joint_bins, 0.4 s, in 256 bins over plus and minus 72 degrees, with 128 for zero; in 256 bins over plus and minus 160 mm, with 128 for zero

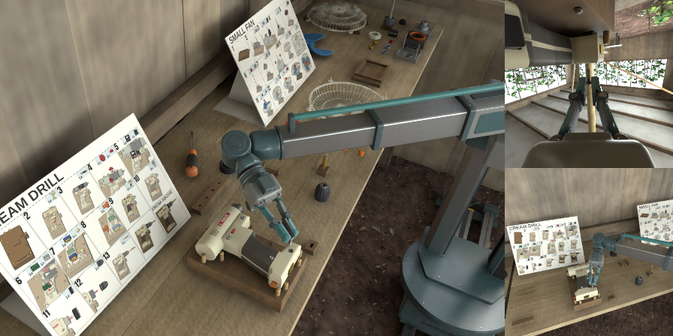R joints 51 85 203 203 67 -109 78, 700 -481 130, 46 82 -34, -87 49 1, 8. Torso joints 607. Base. Camera 1345 -275 920, -67 -31 -67, -46 89 5

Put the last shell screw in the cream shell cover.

128 128 128 128 129 128 128 0 128 128 128 128
